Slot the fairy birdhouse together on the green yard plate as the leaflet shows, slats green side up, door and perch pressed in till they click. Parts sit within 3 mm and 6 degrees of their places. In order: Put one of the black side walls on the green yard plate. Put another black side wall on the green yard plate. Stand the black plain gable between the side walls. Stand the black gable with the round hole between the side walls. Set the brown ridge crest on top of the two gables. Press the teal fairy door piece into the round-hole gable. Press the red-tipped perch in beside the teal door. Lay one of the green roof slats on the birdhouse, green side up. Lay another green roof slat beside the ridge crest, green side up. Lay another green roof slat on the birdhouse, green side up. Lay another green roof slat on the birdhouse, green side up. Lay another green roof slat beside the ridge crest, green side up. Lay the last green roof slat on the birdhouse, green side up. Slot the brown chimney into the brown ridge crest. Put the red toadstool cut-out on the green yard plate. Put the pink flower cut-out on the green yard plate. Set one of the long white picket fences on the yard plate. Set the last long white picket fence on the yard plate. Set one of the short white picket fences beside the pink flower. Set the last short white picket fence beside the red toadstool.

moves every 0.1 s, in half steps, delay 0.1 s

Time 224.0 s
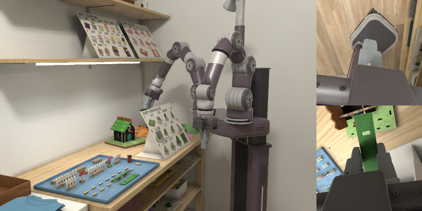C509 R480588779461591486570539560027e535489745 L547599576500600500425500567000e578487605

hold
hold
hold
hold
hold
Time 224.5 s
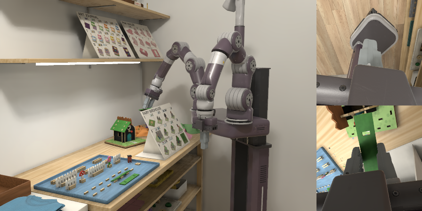C509 R480588778461591486570539560027e535489746 L546599575500600500425500567000e578487605

hold
R488514511
R472532525
R455548537500500503500
R446556545498500507500
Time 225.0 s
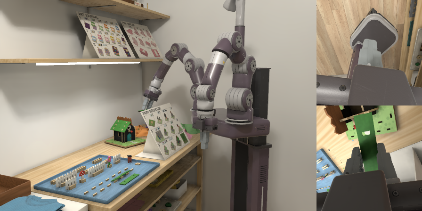C509 R477591781461591486570539560027e532493749 L547599575500600500425500567000e578487605

R446554542496500520500
R450546537493502531500
R453536531491502538500
R456532529489502539500
R459532526489500536500
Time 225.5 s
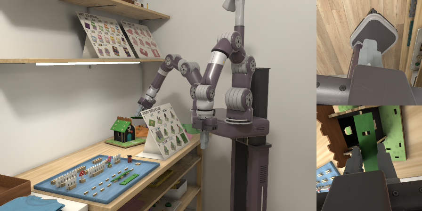C509 R462605791444580479560557557027e525513764 L546599575500600500425500567000e578487605

R460534522491500532500
R466534506495502521500
R472530493498502513500
R485516489
hold
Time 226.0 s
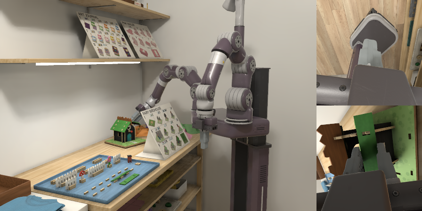C509 R453614794430566475548570553027e522526769 L546599575500600500425500567000e578487605

R501498499
hold
R500500497
R498508491
R494514487499500499500
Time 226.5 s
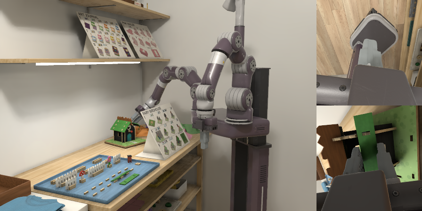C509 R453615794429566475547570553027e522527769 L546599575500600500425500567000e578487605

R495512488
R496506493
R499504496
R499502496
R499502496
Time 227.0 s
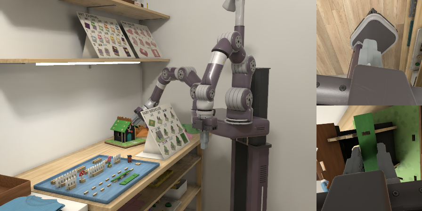C509 R451618792430567475548570552027e521528769 L546599575500600500425500567000e578487605

R498502494
hold
hold
hold
hold
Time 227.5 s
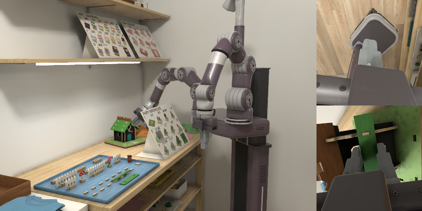C509 R451618791430567475548570552027e520529768 L546599575500600500425500567000e578487605

hold
hold
R503496500
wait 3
R500500497
R499502496499500501510
R499500496500500500505
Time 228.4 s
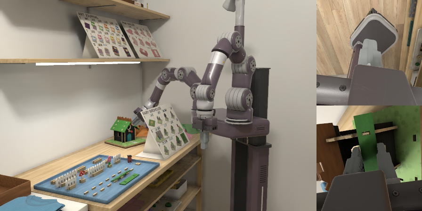C509 R451618791430566475548571552027e520529768 L546599575500600500425500567000e578487605

R501498499500500500500
hold
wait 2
R503496500
R507488502
R516472500
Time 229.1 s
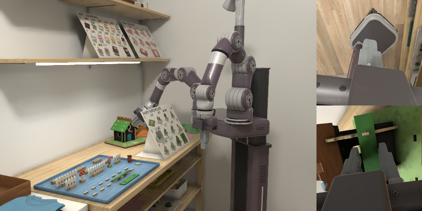C509 R451618791430566474548571552032e520529769 L546599575500600500425500567000e578487605

R522454491503498500500
R512436465506492500500
R497424439510486499500
R485420420513482499500
R481420412513480499506
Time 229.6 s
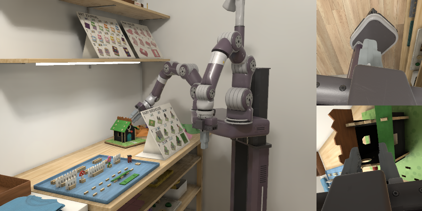C509 R453606785431567474545569557032e523517763 L546599575500600500425500567000e578487605

R483426408514478501500
R484432404514478501500
R486440394514476501500
R490450389514474501500
R493460386515472502500
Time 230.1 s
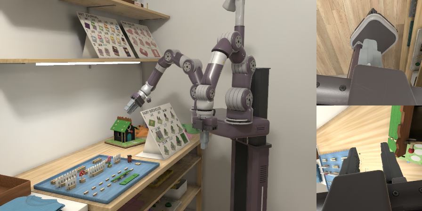C509 R448588762435571471533560573038e524499745 L546599575500600500425500567000e578487605

R496470384515470502500
R499476381517470501500
R501482381515470502500
R504486381515468502500
R506492380515466502500
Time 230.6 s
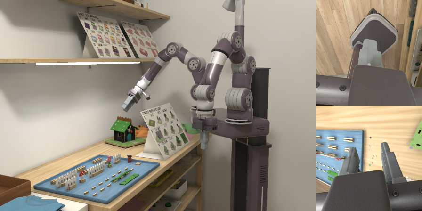C509 R447581729442575467510547588038e527490726 L546599575500600500425500567000e578487605

R506494380515466505500
R507498379515466505500
R507500379515466505500
R510502379514464504500
R510504382512464505500
